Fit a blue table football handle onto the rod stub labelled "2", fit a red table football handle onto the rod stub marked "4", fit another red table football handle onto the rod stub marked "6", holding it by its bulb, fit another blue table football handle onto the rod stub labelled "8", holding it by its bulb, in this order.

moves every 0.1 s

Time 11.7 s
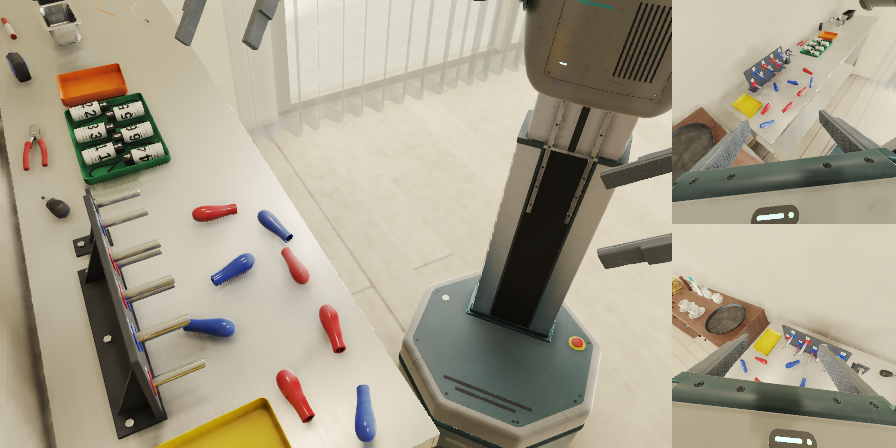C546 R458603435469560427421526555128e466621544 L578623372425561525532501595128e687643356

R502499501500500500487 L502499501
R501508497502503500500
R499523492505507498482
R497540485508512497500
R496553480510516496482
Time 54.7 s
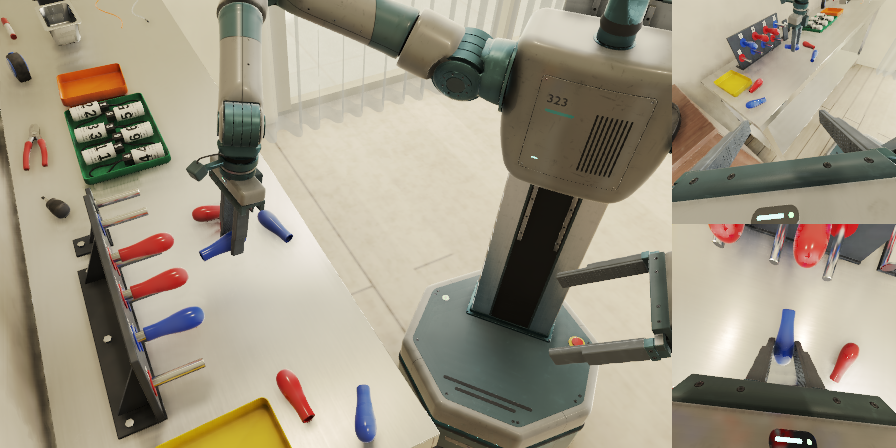C546 R448711443483598488444500583034e464615530 L578673372425561525532501595128e688693356

R467459536500509505500e520473529
R461464535500510505500
R459471527500508504500
R463481514
R473490504
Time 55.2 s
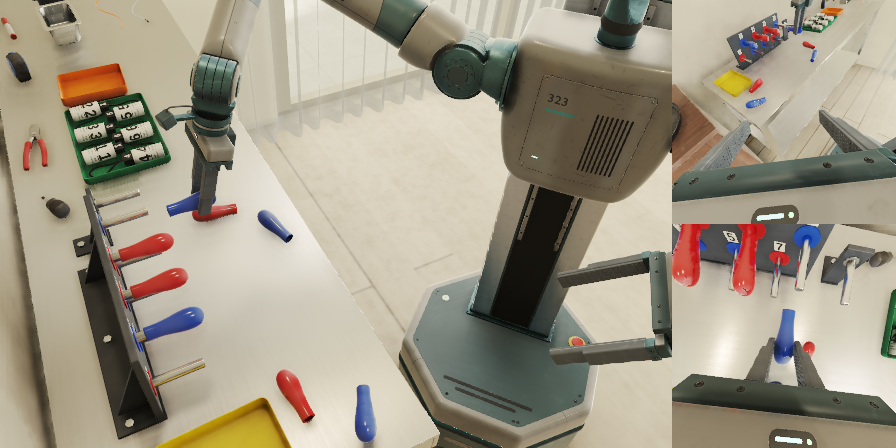C546 R433698454476597490455498589034e470607540 L578673372425561525532501595128e688693356

hold
hold
R500497500
R501497501
hold
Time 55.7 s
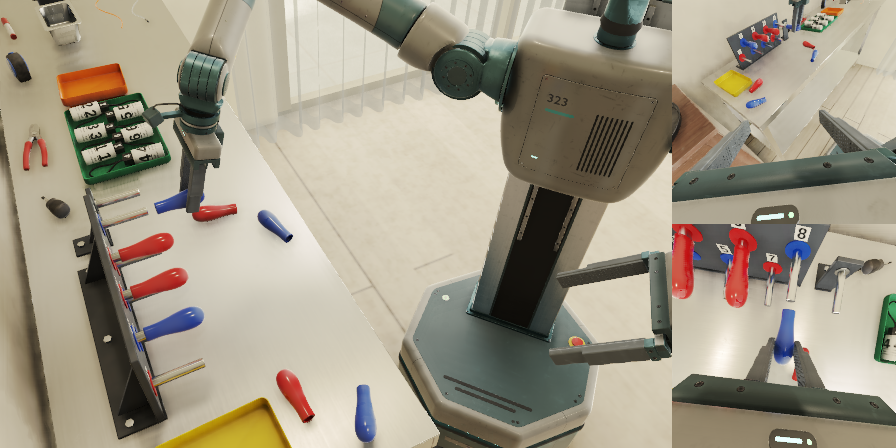C546 R429697454476596490455498589034e469608539 L578673372425561525532501595128e688693356

R500499500
R497498498
R494498497
R492497496
R492498496
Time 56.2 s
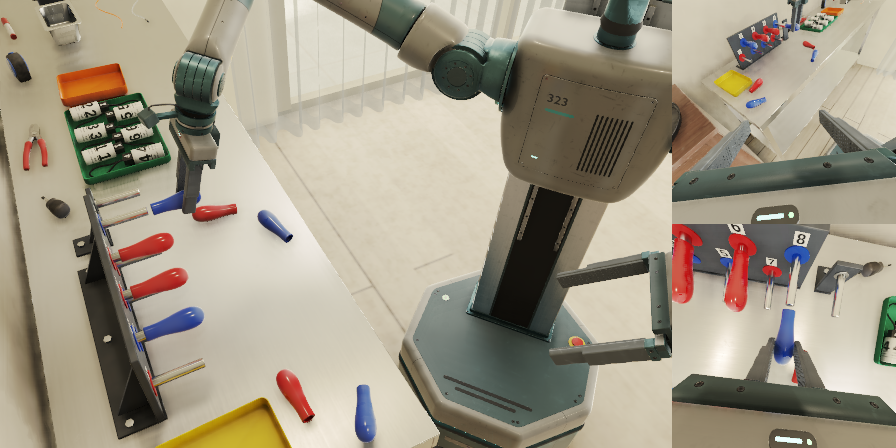C546 R427697453476597490455498589034e469609538 L578673372425561525532501595128e688693356

R492498496500501501500
R493498497
R496498498
hold
hold
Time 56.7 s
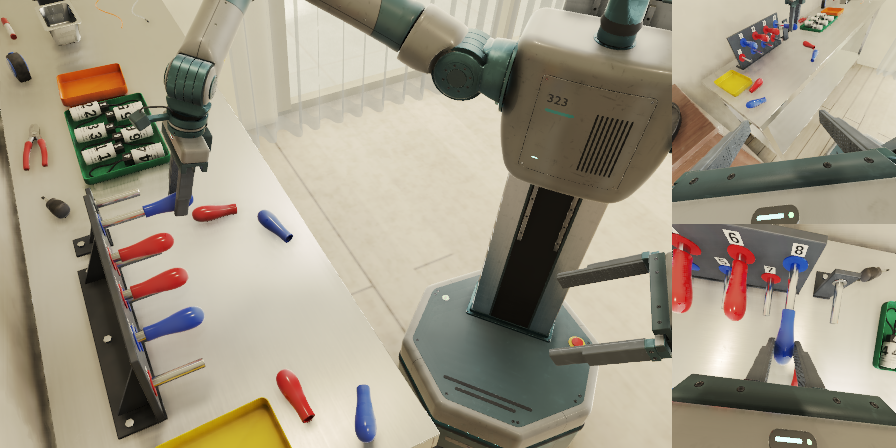C546 R424697452475596490456498590034e468610536 L578673372425561525532501595128e688693356

hold
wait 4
R495498498
R488498495
R482498492
R480498491
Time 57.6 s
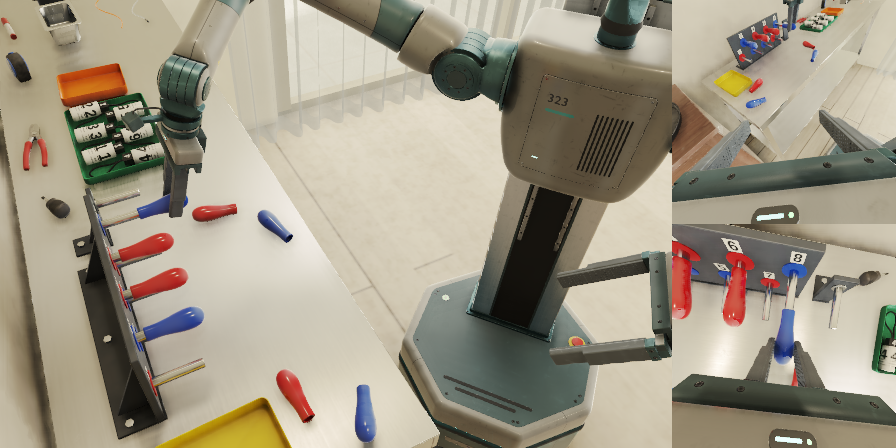C546 R421696450476597491456497590034e466611534 L578673372425561525532501595128e688693356

R480498490
R479498490
R478498490
R476497490
R478498490
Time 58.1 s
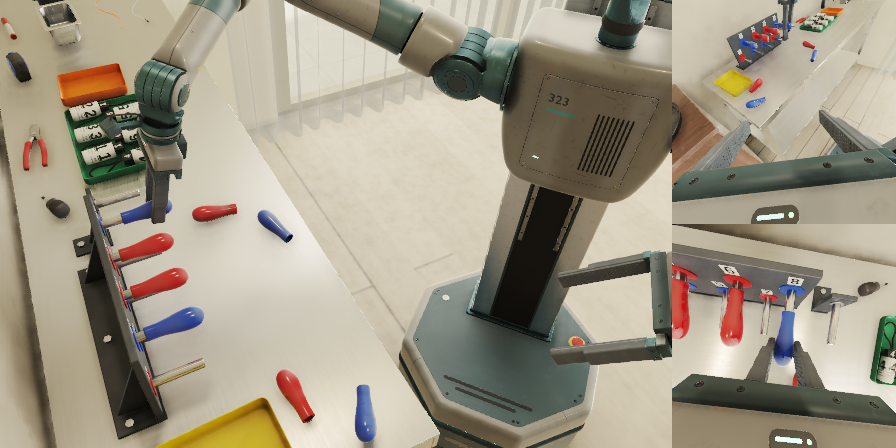C546 R413697446477597491456498590034e464612527 L578673372425561525532501595128e688693356

R481498492
R487498495
hold
hold
hold
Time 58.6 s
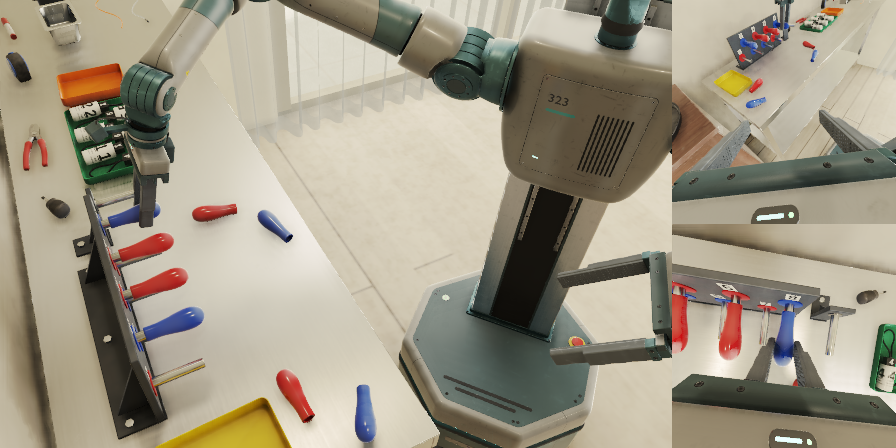C546 R409697444476597491456498590034e463612524 L578673372425561525532501595128e687693356

hold
R499498501
R501497502
hold
hold
hold
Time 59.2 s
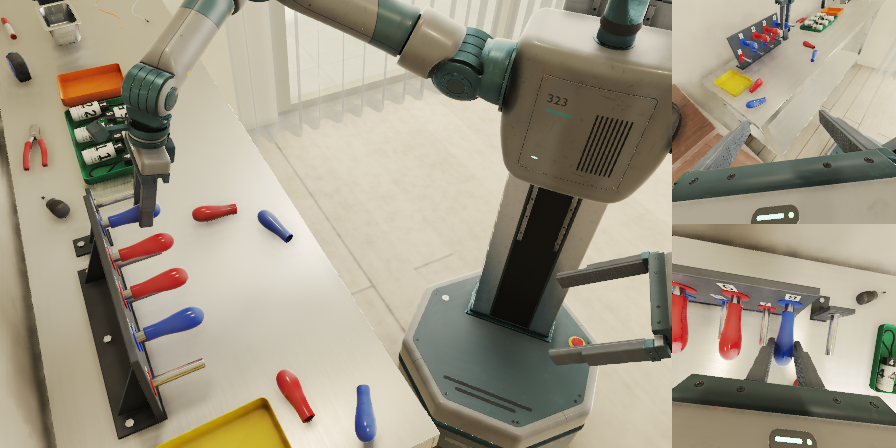C546 R409697444476596490456498590034e463612525 L578673372425561525532501595128e688693356

R501498502500500500524
hold
hold
hold
R504497501
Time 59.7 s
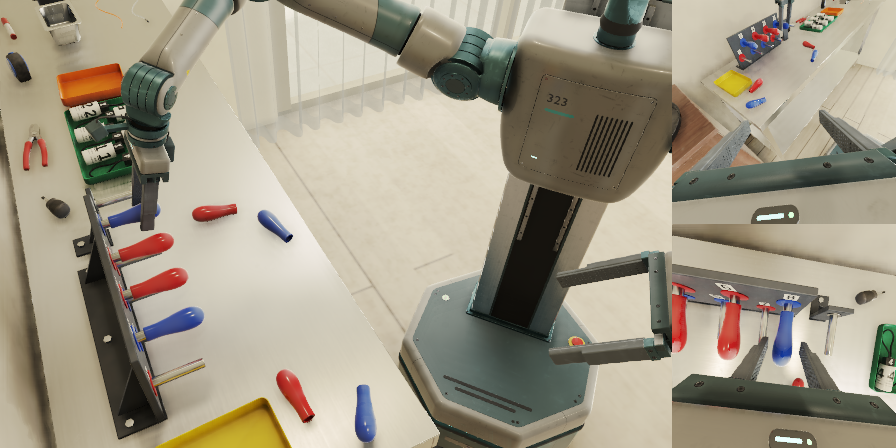C546 R409696444476597490456498590058e463612525 L578673372425561525532501595128e688693356

R512493505
R522488510
R532478516
R538469519
R539461520
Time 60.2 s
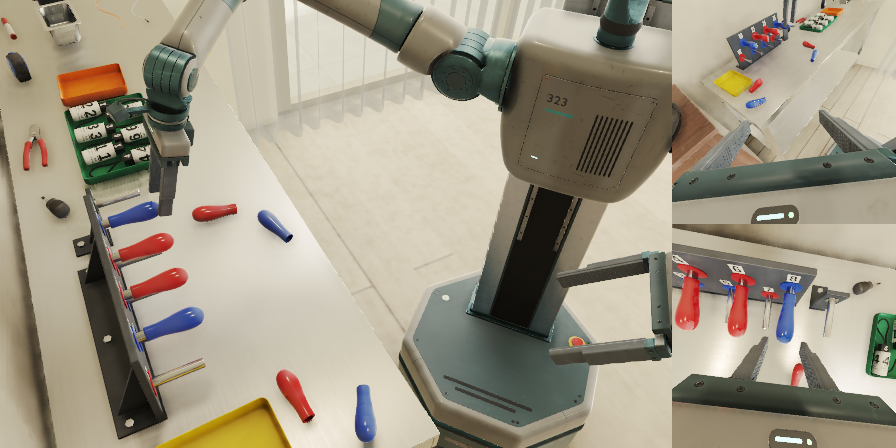C546 R419689449475596490456498590058e466610533 L578673372425561525532501595128e688693356

R537458519
R531462516
R523470512
R514481507
R507490504
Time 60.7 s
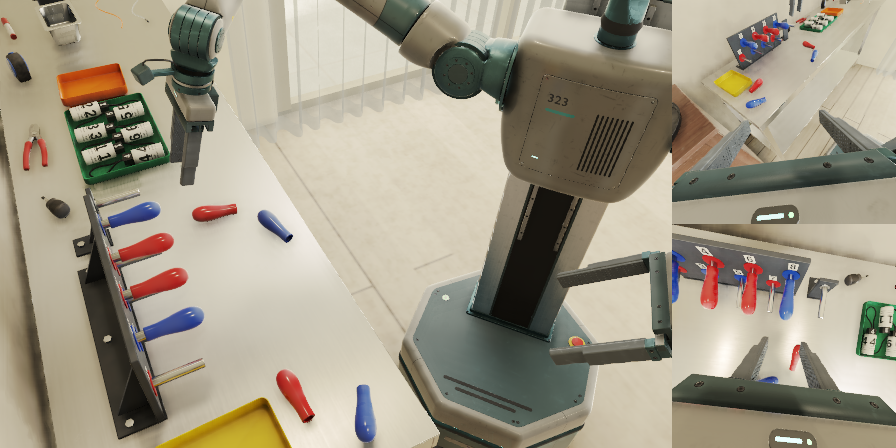C546 R429677454475596490456498590058e473603541 L578673372425561525532501595128e688693356

hold
R502498501
hold
hold
hold
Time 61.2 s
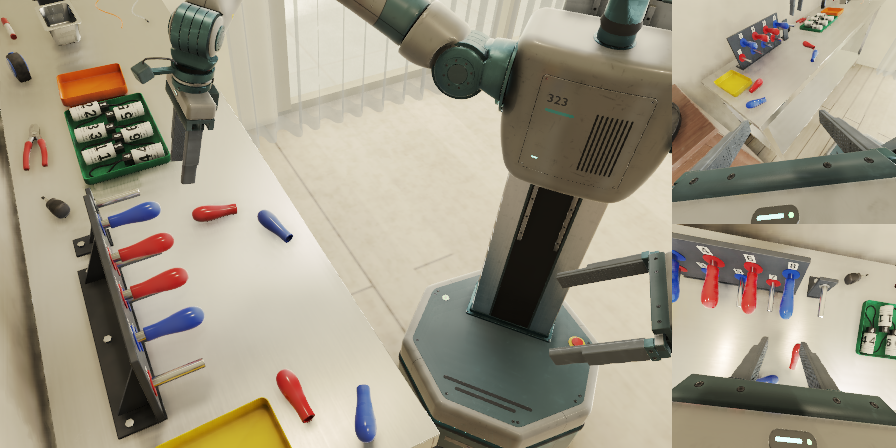C546 R429676454476597490456498590058e473602541 L578673372425561525532501595128e688693356

hold
hold
hold
hold
hold
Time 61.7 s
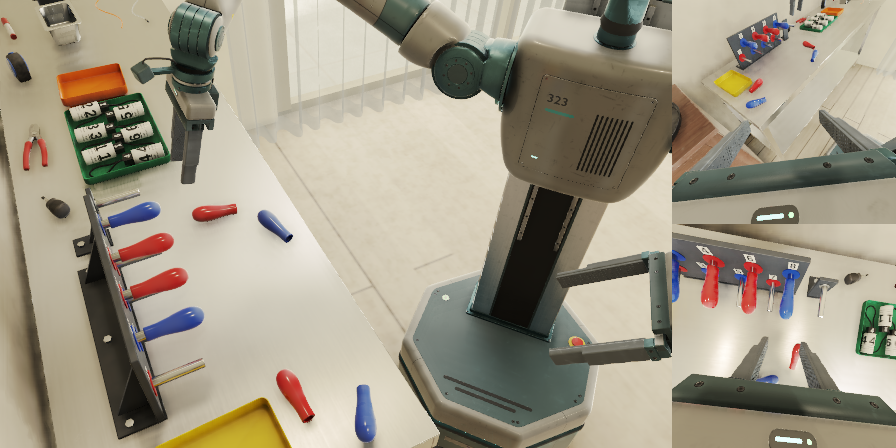C546 R429676454476597490456498590058e473602541 L578673372425561525532501595128e688693356

done
